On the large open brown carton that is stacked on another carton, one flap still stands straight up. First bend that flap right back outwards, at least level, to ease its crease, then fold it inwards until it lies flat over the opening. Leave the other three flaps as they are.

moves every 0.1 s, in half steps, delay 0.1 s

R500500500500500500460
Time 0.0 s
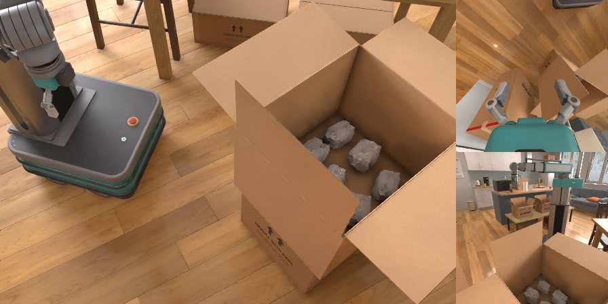C558 R414679395500600500528500596070e403631417

R512500503500502500460
R535500505498504502460
R561500508496508502460
R586500512494512503460
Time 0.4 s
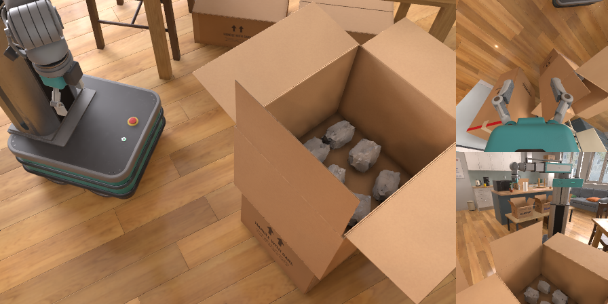C558 R419679395499600499531501595055e407631418

R598500515494512505460
R600498517494512505460
R600498517492514505468
R600498517492514503500
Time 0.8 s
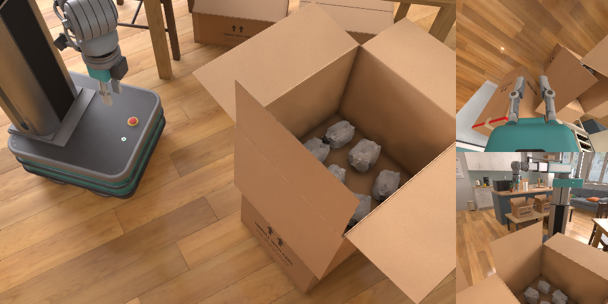C558 R443679399495600494541508591014e431630422

R600500515494512503500
R602500515494512503500
R602498515494514505500
R600498515494514505500
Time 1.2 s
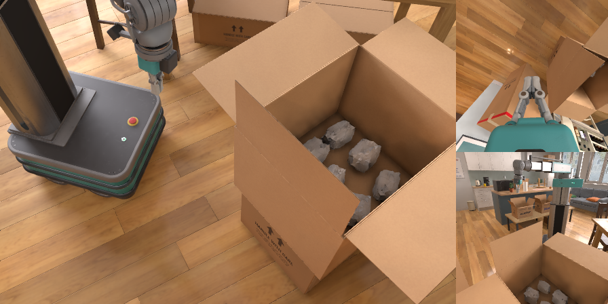C558 R465679403491599490549514586000e453631426

R600498515494512503500
R600498517494512503500
R600496517494514505500
R600496515492514505500
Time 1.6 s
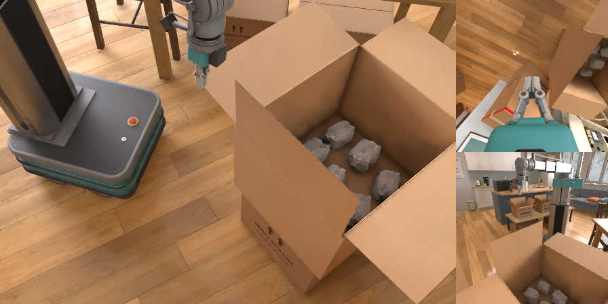C558 R485679406487598487556518581000e470631428

R600498515492512503500
R600498517494512503500
R600496517494514505500
R600496515494514505500
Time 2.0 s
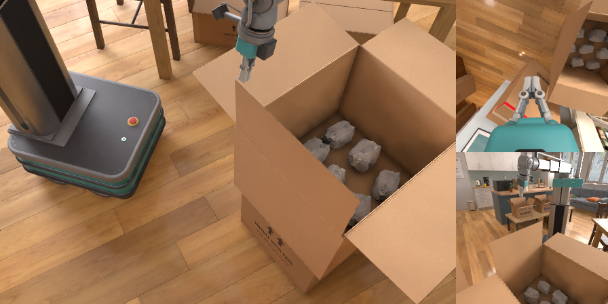C558 R507678409482597483563524573000e493631432

R600496515494512503500
R600496515494512503500
R600496515494512505500
R600496517494512505500
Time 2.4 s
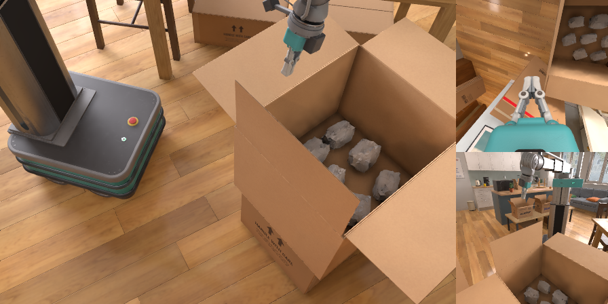C558 R532677413477595480570531565000e522631435

R586496514494512503500
R563496510496510502500
R537496507
hold
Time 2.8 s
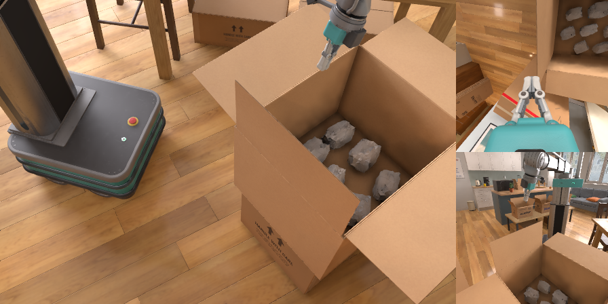C558 R547677416473594479573534559000e538631437

hold
R498500498
R500500500498500500500
R500500500
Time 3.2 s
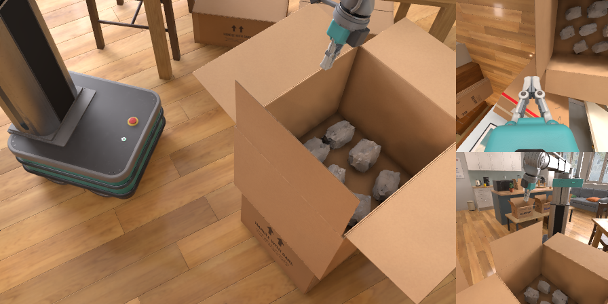C558 R547676416473594479574534559000e538630437

R500500500500500500500
R500504498
R500512500e500512498
R500520500e498520500
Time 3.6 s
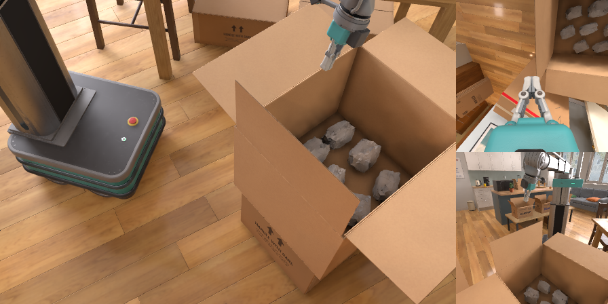C558 R547677416473594479574534559000e538631437

R500526500e500526500
R498532500e498532500
R498540500e498538500
R500546500e498542498
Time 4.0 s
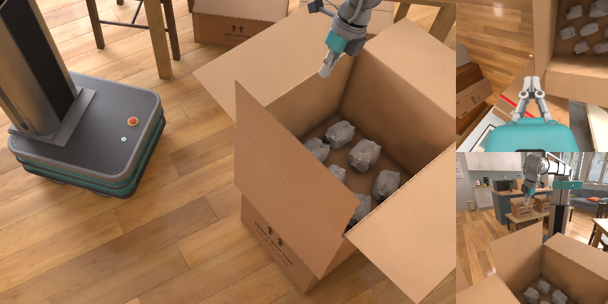C558 R547685416473594479574534559000e538639437

R500552500e498544498
R500556500e496544498
R500554500e498542498
R500556500e498544498
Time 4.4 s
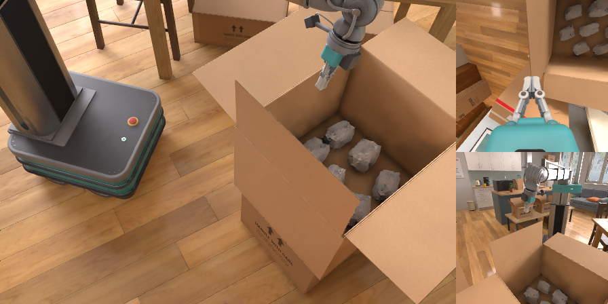C558 R547695416474594480574533559000e538649437

R500554500e500544500
R500556500e498544500
R500556500e498544500
R500554500e498544500
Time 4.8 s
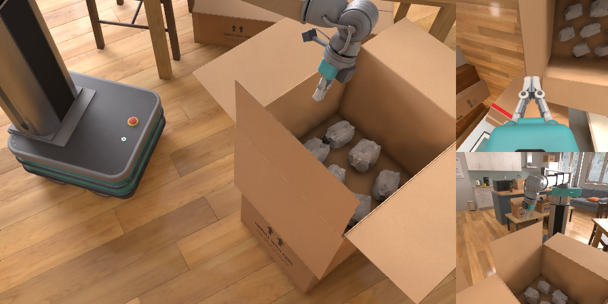C558 R547704416474595480574533559000e538656437

R498554500e498542500
R498556500e498544500
R500556500e500542500
R500552500e500542500
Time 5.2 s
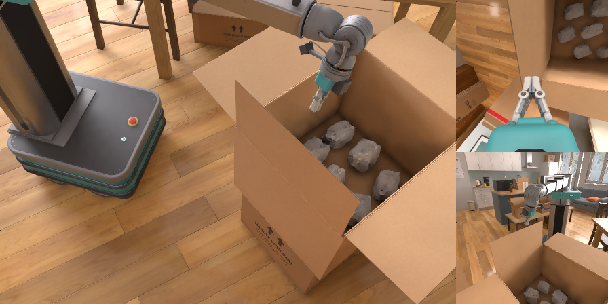C558 R547714416474595480574533559000e537666437

R500552502e500544502
R500554502e500544500
R500554500e500544500
R500554498e500544498
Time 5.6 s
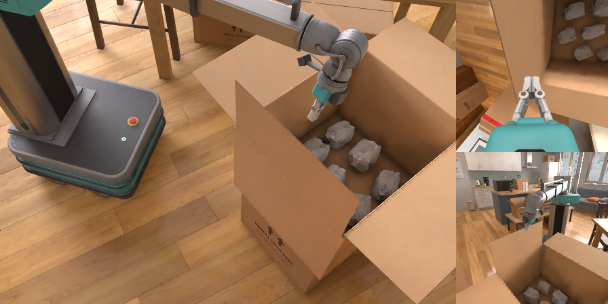C558 R547725416474594480574533559000e538679437

R500554500e500544500
R500556500e498544500
R500554500e498544500
R500556500e498544500
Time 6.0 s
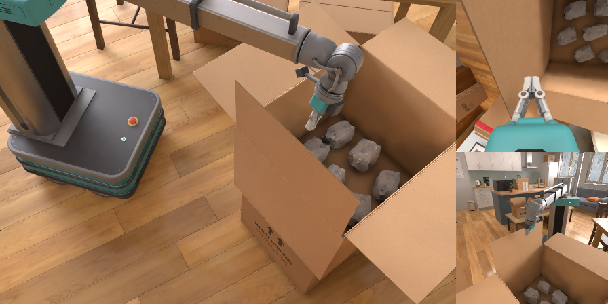C558 R547735416474594480574533559000e538689437

R500552500e500544500
R500554500e498544500
R500554500e498542500
R498554500e498544500
